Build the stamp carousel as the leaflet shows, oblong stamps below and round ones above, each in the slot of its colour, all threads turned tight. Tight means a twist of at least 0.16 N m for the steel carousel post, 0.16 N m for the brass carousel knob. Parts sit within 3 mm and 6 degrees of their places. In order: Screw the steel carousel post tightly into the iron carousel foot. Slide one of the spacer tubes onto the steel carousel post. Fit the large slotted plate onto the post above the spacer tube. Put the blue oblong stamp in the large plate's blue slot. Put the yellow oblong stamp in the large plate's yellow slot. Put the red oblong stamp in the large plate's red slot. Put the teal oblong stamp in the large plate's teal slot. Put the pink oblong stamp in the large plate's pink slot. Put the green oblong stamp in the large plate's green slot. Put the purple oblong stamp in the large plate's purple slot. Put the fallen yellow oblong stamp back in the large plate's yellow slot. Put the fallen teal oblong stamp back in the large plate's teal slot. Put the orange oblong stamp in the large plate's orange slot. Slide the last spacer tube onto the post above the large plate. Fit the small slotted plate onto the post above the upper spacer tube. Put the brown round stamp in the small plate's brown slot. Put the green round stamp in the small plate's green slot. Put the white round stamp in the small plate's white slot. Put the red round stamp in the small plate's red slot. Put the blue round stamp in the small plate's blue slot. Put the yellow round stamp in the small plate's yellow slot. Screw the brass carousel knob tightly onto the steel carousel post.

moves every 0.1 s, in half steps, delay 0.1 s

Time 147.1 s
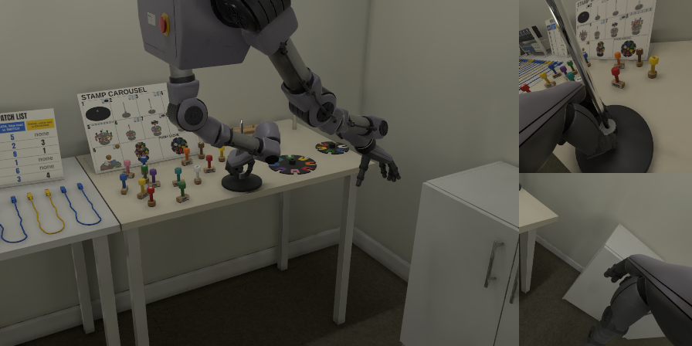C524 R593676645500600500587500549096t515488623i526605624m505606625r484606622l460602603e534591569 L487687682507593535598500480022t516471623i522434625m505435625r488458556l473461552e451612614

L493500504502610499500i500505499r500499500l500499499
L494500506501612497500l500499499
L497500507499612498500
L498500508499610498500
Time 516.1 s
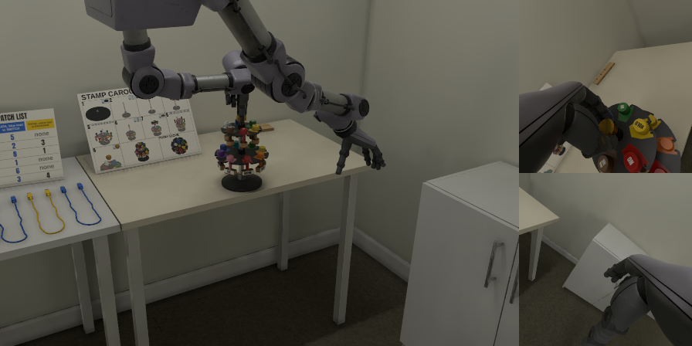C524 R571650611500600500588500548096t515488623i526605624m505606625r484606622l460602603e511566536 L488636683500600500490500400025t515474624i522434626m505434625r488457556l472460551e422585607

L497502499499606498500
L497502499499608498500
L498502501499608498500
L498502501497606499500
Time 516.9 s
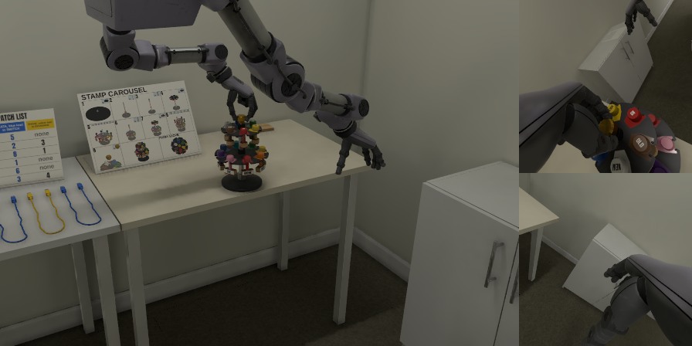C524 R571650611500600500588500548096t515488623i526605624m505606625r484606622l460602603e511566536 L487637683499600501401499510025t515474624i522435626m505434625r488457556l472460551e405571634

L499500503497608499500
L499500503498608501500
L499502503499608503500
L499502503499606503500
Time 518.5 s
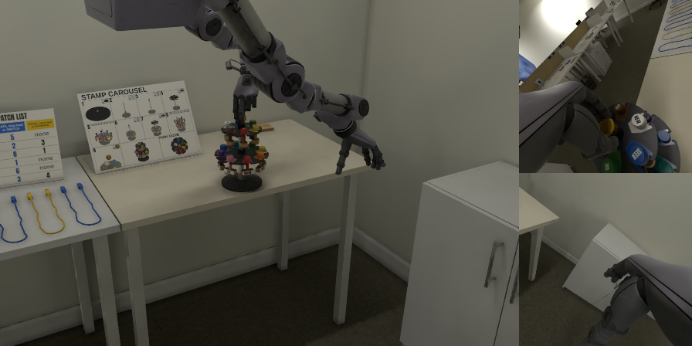C524 R571650611500600500588500548096t515488623i526605624m505606625r484606622l460602603e511566536 L487637683500600500519500598033t516477624i523429626m505429625r488458556l472460551e462553644

L500500500500496500500i500500499r500502506l500501505
L500502500500478500500i500501500r500500505l500500504
L498502501500454500500t500499500
L498502501502426499500
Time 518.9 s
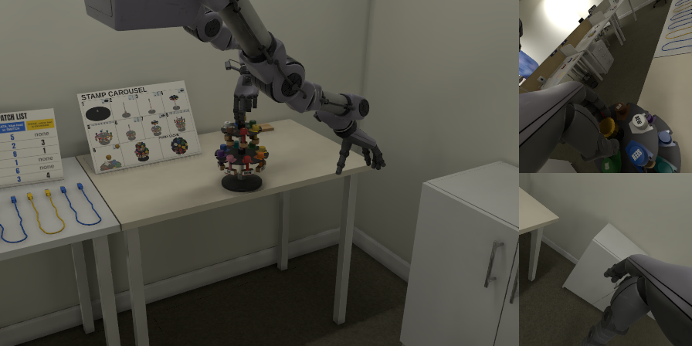C524 R572650611500600500588500548096t515488623i526605624m505606625r484606622l460602603e511566536 L487637683500600500513500599038t515480624i523426625m505427625r489460564l473462558e460555644

L498500501501404497500r500500501
L498500497499396498500
L501498497499392498500
L502498496498392497500
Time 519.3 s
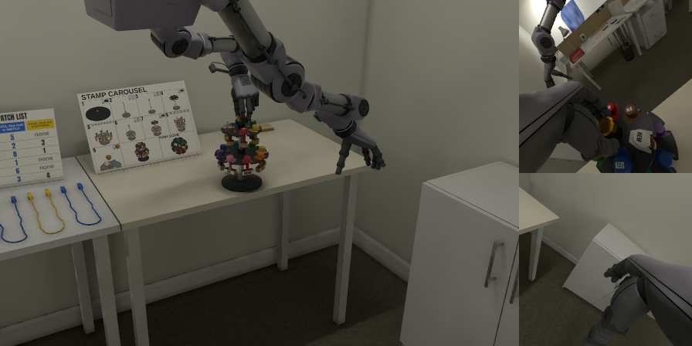C524 R571650611500600500588500548096t515488623i526605624m505606625r484606622l460602603e511566536 L487637684499600501451498587037t515479624i523427625m505427625r489460566l473462559e435566643

L501500497500390496500
L502500499501392497500
L503500498501392497500
L502500499501392497500
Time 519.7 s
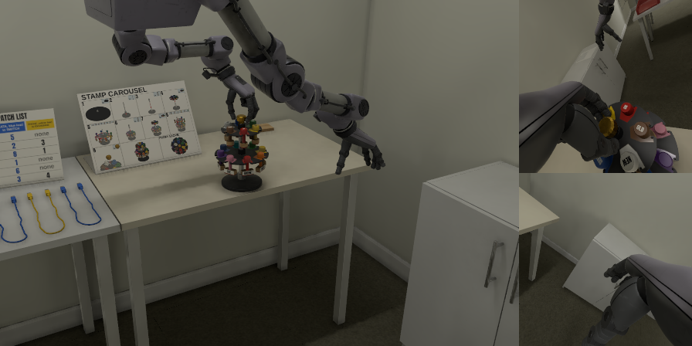C524 R571650611500600500588500548096t515488623i526605624m505606625r484606622l460602603e511566536 L487637683498600500407498536037t515479624i523427625m505427625r489460566l473462559e409570637

L502500499502392496500
L502498499503392498500
L504498500503392498500
L504500500502390499500
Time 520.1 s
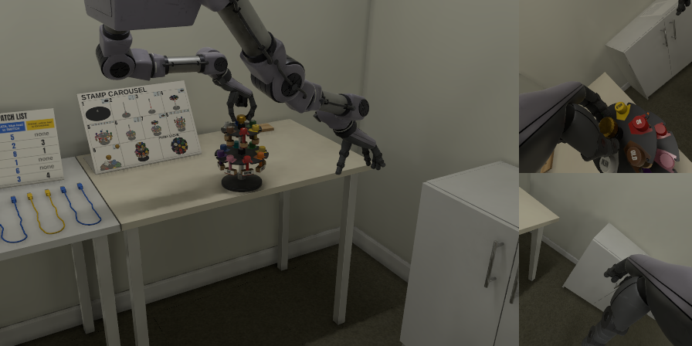C524 R571650611500600500588500548096t515488623i526605624m505606625r484606622l460602603e511566536 L487637683499600499413499451037t515479624i523427625m505427625r489460566l473462559e403577622

L503500501503394501500
L501500502503390501500
L503500501503390501500
L501498502501392502500
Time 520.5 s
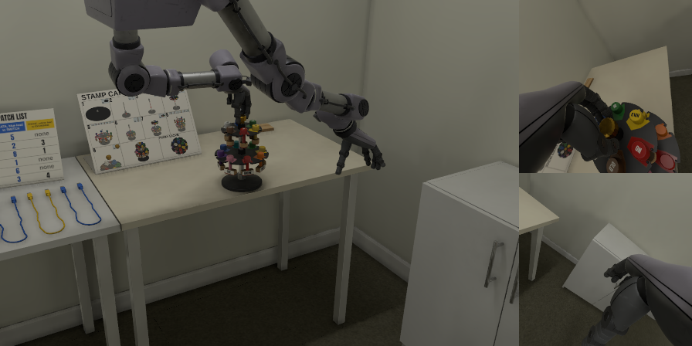C524 R571650611500600500588500548096t515488623i526605624m505606625r484606622l460602603e511566536 L487637683501600499475499403037t515479624i523427625m505427625r489460566l473462559e417584608

L501498502501390502500
L501498502502392503500
L503500501499392503500
L503498501499390503500
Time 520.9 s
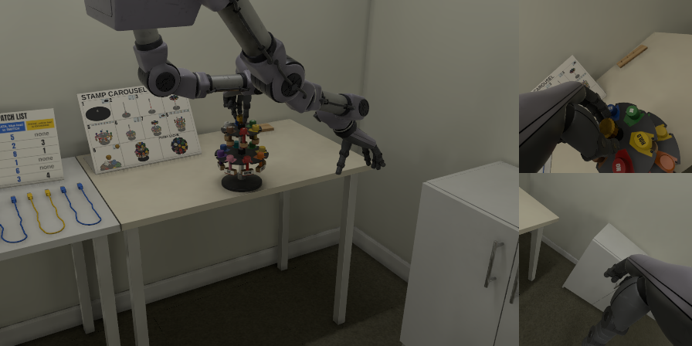C524 R571650611500600500588500548096t515488623i526605624m505606625r484606622l460602603e511566536 L487637683501600500551499414037t515479624i523427625m505427625r489460566l473462559e437583608

L501498502499394503500
L498496501499414503500
L498496501499438503500t500499500i500502500m500502500
L499498498499466503500t500495500i500505500m500505500
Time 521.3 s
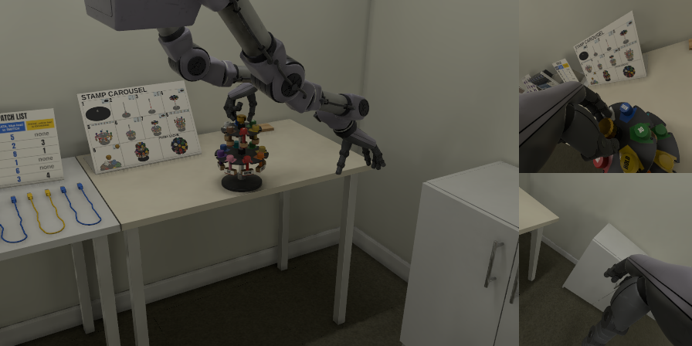C524 R572650611500600500588500548096t515488623i526605624m505606625r484606622l460602603e511566536 L487637683501600500596499471037t515479624i523427625m505427625r489460566l473462559e455575618

Lm500505500
Lt500496500i500505500m500505500
Lt500501500i500505500m500505500
Li500505500m500505500
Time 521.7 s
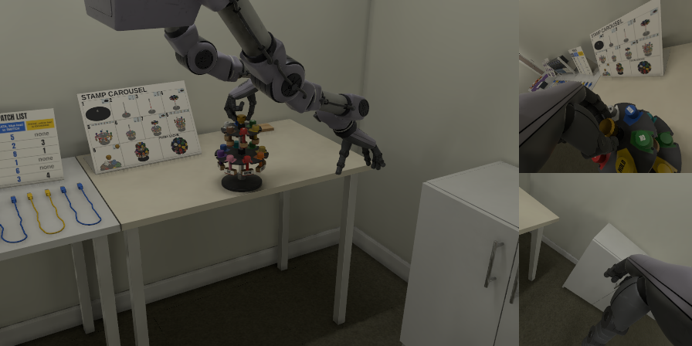C524 R571650611500600500588500548096t515488623i526605624m505606625r484606622l460602603e511566536 L487636683500600500599500485029t515475624i522432625m505432625r489460566l473462559e459572621

Lt500499500i500501500m500501500
Lt500493499i500502499m500501499r500500499
Lt501488498i500503499m500502499r500500497l500500498
Lt501487497i500506498m500505498
Lr500500497l500500497
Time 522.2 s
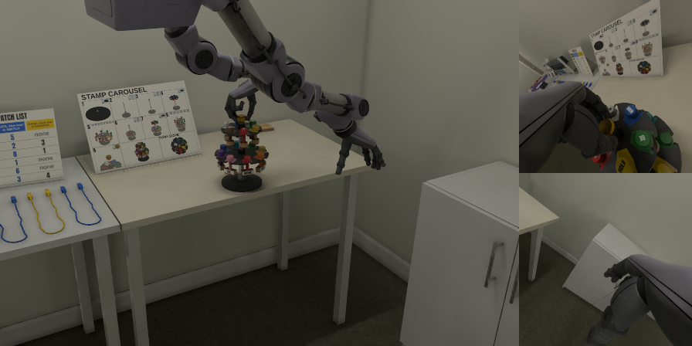C524 R571650611500600500588500548096t515488623i526605624m505606625r484606622l460602603e511566536 L487636683500600500599500485026t515474624i522433625m505434625r489460564l473462558e458572621

Li499507498m500507497r500500497
Lm500506498l500500498
Lr500500497l500500498
hold
L500500500500504500500r500499497l500499498
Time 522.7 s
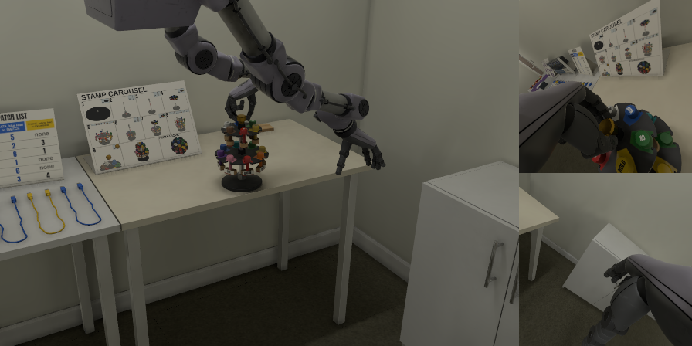C524 R571650611500600500588500548096t515488623i526605624m505606625r484606622l460602603e511566536 L487637683500600500599500485025t515474624i522434625m505434625r489460561l473462555e459572621

L500500500500522500500
L500500500500544500500r500499498l500499498
L500502500499574498500
L500502500499596498500r500499498l500499498
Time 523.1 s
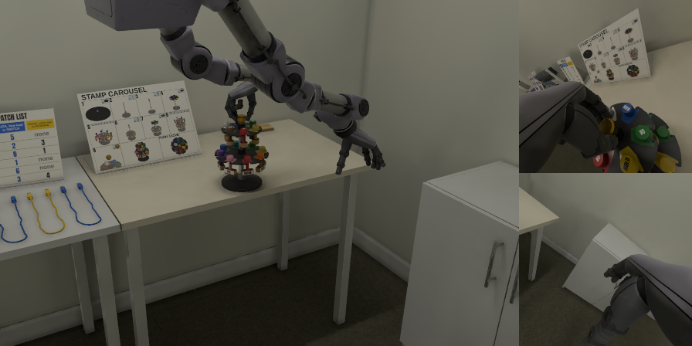C524 R571650611500600500588500548096t515488623i526605624m505606625r484606622l460602603e511566536 L487637683500600500593500463025t515474624i522434625m505434625r488459557l473461553e455575618

L500500500502604499500
L500500500502606499500
L500502500502608499500
L500502500502606499500
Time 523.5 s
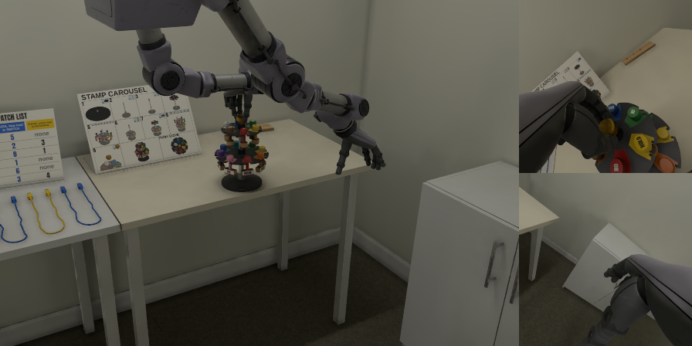C524 R571650611500600500588500548096t515488623i526605624m505606625r484606622l460602603e511566536 L487637683500600499541500409025t515474624i522434625m505435625r488458556l472460551e438583608

L499500498500608500500
L499502498500608500500
L500502500499606498500
L498500501499606498500
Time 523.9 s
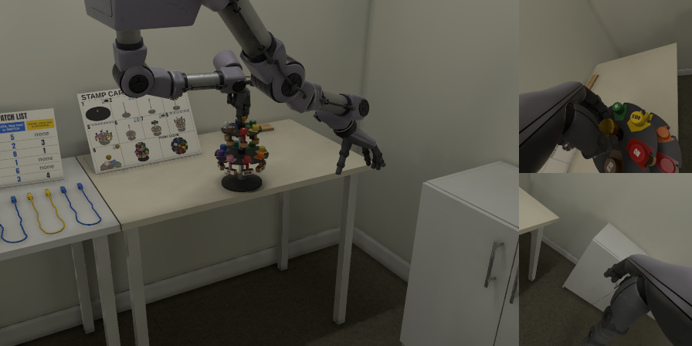C524 R571650611500600500588500548096t515488623i526605624m505606625r484606622l460602603e511566536 L488637683499600500463500407025t516474624i522434625m505435625r488458556l472460551e417584608

L498502501499608498500
L497502499499608498500
L498502501497606499500
L498502501497610499500
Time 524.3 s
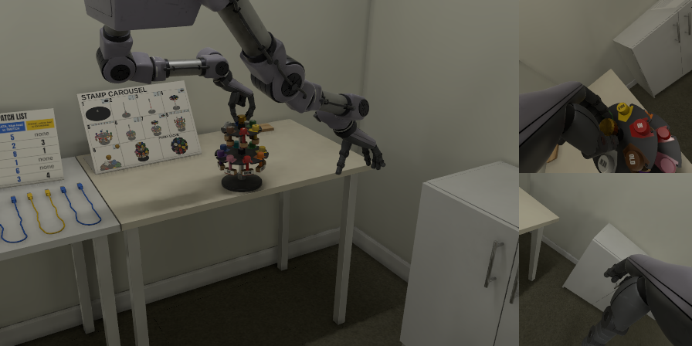C524 R571650611500600500588500548096t515488623i526605624m505606625r484606622l460602603e511566536 L488637683499600501413500451025t516474624i522434625m505435625r488458556l472460551e404578621

L498500501497608499500
L497500502497606499500
L498500504496608500500t499489498r500499500
L499500503497606502500
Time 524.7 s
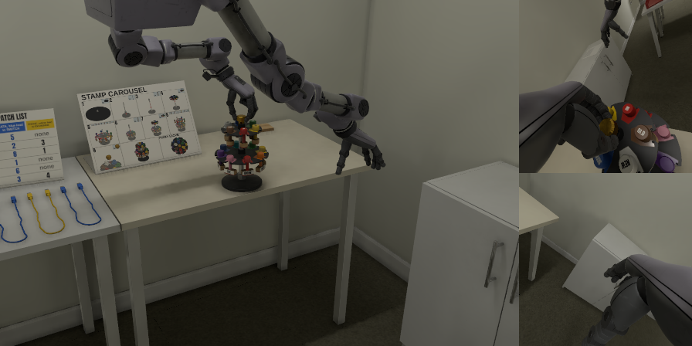C524 R571650611500600500588500548096t515488623i526605624m505606625r484606622l460602603e511566536 L487637683500600502408499538025t516474624i522434625m505435625r488458556l472460551e409570637

L499502503498608501500
L499502503498610501500
L499500503498608504500
L501500502498606504500
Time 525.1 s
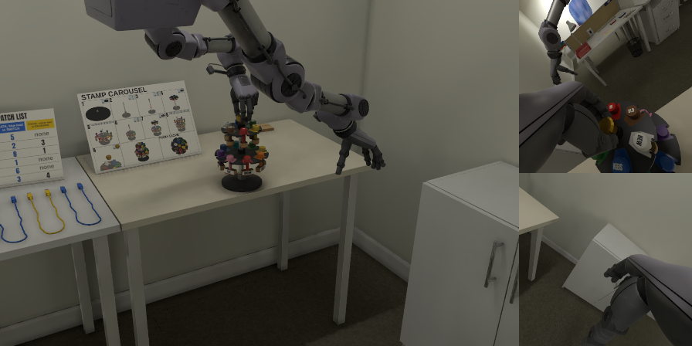C524 R571650611500600500588500548096t515488623i526605624m505606625r484606622l460602603e511566536 L487637683501600501453499588024t516473624i522433625m505434625r488457556l472460551e434566643

L500498500499584503500
L501496497499564503500t498494498i500506499m500506498
L501496497499536503500t500498500i500502500m500502500
Lt501500500i500499500m500499500
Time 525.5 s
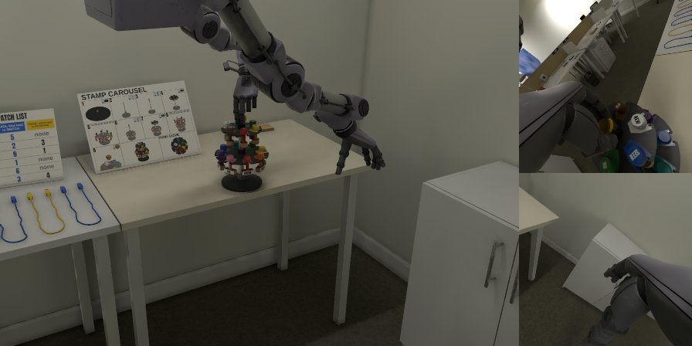C524 R571650611500600500588500548096t515488623i526605624m505606625r484606622l460602603e511566536 L487637683501600500517499598025t515473624i522433625m505433625r488457556l472460551e459555644

L500498500t501500500i500499500
Lt501500500i500499500
Lt500501500i500499500m500499500
Lt500503500i500497500m500497500
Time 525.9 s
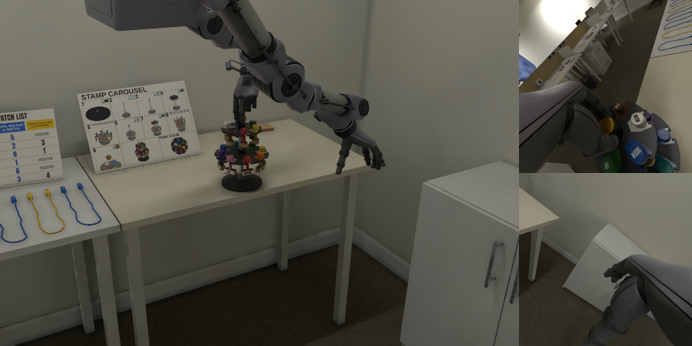C524 R571650611500600500588500548096t515488623i526605624m505606625r484606622l460602603e511566536 L487637683500600500519500598028t516474624i522431626m505432626r488457556l472460551e463552645

Lt499505500i501495500m500494500r500501503l500501502
Li500496500m500496500r500502506l500501504
Li500499500r500503507l500501504
L500500500500496500500r500502506l500501505
L500500500500478500500r500501504l500501504
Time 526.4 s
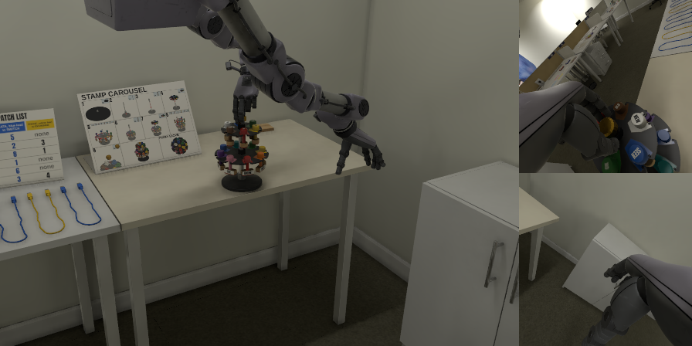C524 R571650611500600500588500548096t515488623i526605624m505606625r484606622l460602603e511566536 L487637683500600500519500598037t516479624i523426626m505427626r489459561l473461555e463552645

L498500501500454500500r500500503l500501504
L497502499500426500500
L497502499500404500500
L499500498499396498500
